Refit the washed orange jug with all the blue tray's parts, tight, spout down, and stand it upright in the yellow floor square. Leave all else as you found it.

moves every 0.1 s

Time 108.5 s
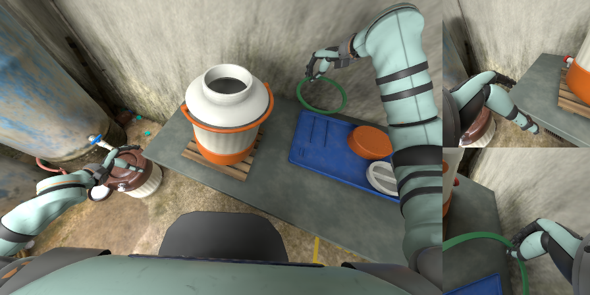C560 R576579364500600507466494594004t513531604i517548605m503547605e609574282 L429616306563572530543500410081t513511603i518412604m503410605e375578207

R470456496502508501500
R469459496501508501500
R467463495501508501500
R464468495502508501500
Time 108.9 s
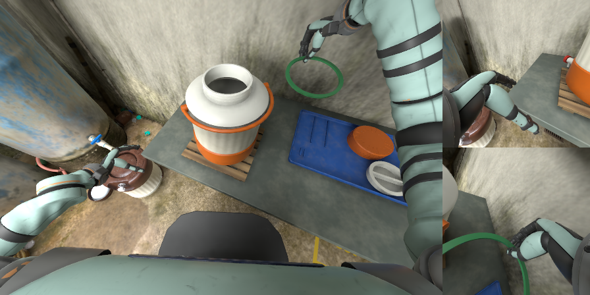C560 R562561362500600509478491597004t513531604i517548605m503547605e605563290 L429616306563572530543500410081t513511603i518412604m503410605e375578207

R462474495502507501500
R461478494501506501500e479483518
R459483493501506501500e476486517
R457488493501505501500
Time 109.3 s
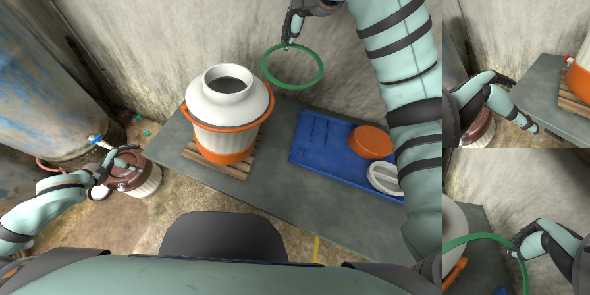C560 R542551360500599511490489599004t513531604i517548605m503547605e596554297 L429615306563572530543500410081t513511603i518412604m503410605e375577207

R455492493501505501500
R454496492502505501500
R453497492502505501500
R452498492501505501500e463490512
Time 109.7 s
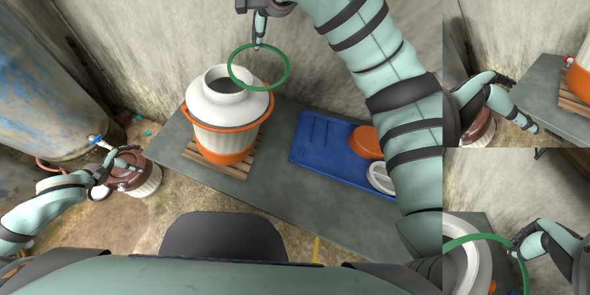C560 R521550357500599513498487599004t513530604i517548605m503547605e584548303 L429615306563572530543500410081t513511603i518412604m503410605e375577207

R452499492501505501500e462491510
R456499492501505501500e463490508
R474498494
R493498497
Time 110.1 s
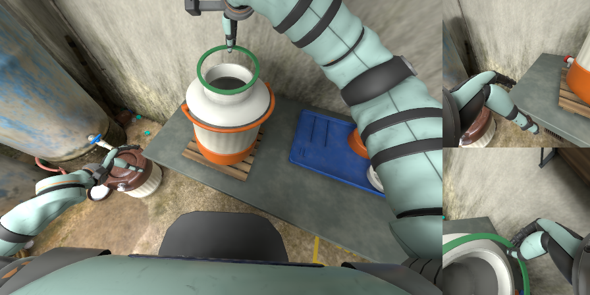C560 R506550355501599514503486599004t513530604i517548605m503547605e570544307 L429615305563571530543500410081t513511603i518412604m503410605e376577206

hold
Rt500510497m500498500
hold
hold
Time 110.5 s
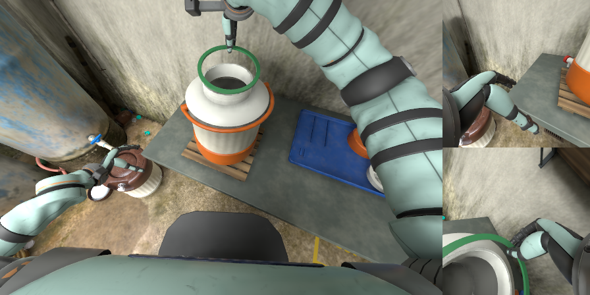C560 R506550355500599514503486599005t512531604i517548605m503548606e569544307 L429615305563572530543500410081t513511603i518412604m503410605e375577207

Rm501496498
hold
hold
hold
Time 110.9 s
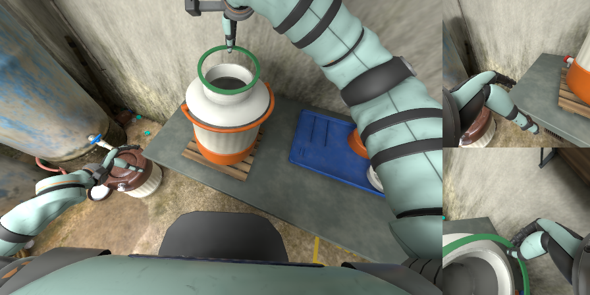C560 R506550355500599514503486599004t512531604i517547605m504548606e569544307 L429615305563572530543500410081t513511603i518412604m503410605e375577207

hold
R502499498
hold
R502498499
hold
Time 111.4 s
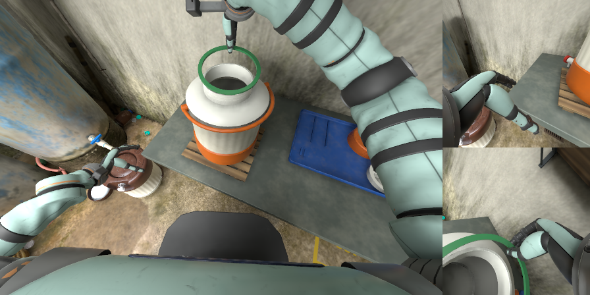C560 R506550355500599514503486599004t512531604i517547605m504548606e570544307 L429615305563572530543500410081t513511603i518412604m503410605e375577207

hold
R500502496501501497500
R499506494501502494500t502510497
R499508495
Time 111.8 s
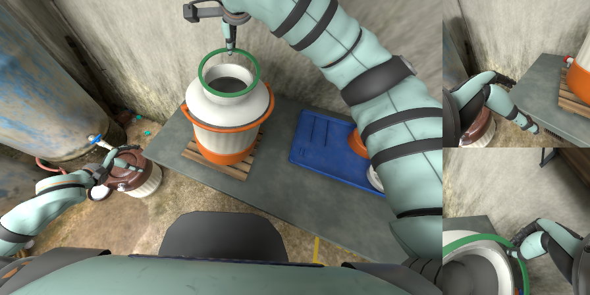C560 R506552354505599515504485599004t512531605i517547605m504547606e569543307 L429615305563572530543500410081t513511603i518412604m503410605e375577206

R500509498
R501508501
R502506502
R501505502499500500500
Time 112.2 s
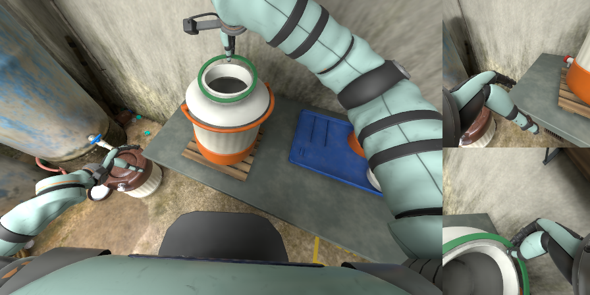C560 R506556355506599515504485599004t513531605i517548605m504547606e569546307 L429615305563572530543500410081t513511603i518412604m503410605e375577207

R501504502t500507497i500496498m500498499
R501502501498500500500t500503499i500499500m500499500
R501502501t500501500i500501500m500501500
R501501501499500500500t500499500i500502500m500502500
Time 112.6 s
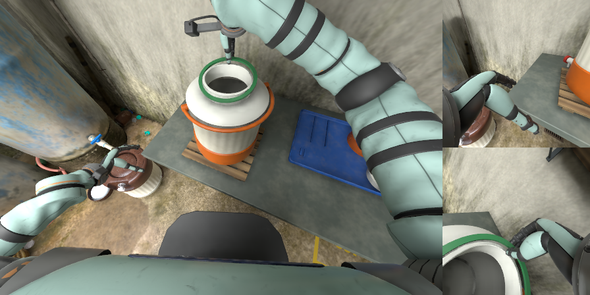C560 R506558356506599512504487599006t513529605i517548605m504547606e568547307 L429615306563571530543500410081t513511603i518412604m503410605e375577207

Rt501499500i500502500m500503500
Rt501498500i500503500m500503500
Rt501496500i500505500m500506500
R501501499
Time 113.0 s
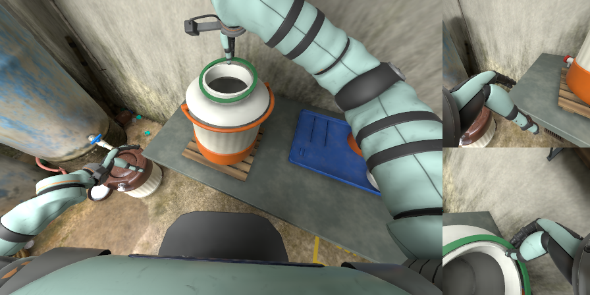C560 R506558356506599512504488599011t513527605i517550605m504550605e568546307 L429615306563572530543500410081t513511603i518412604m503410605e375577207

R501500499t500496499m500503500
R500495498
R499490496t500496500i501501500
R499491491t500499500
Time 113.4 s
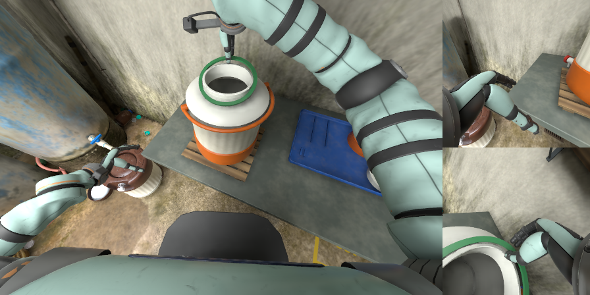C560 R505556355506599512504488599019t513523604i517554605m504554605e568545307 L429615305563572530543500410081t513511603i518412604m503410605e375577206

R500496486t500501501
R501502489
R502506496t500502500
R501508499
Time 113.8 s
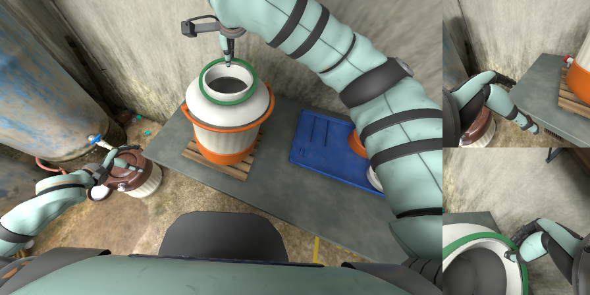C560 R505557352506599512504488599020t513524605i518556605m504556606e569545307 L429615305563572530543500410081t513511603i518412604m503410605e375577206

R501509499i499497500
R501509498m500498499e498512500
R501507498i500499500
R501504499
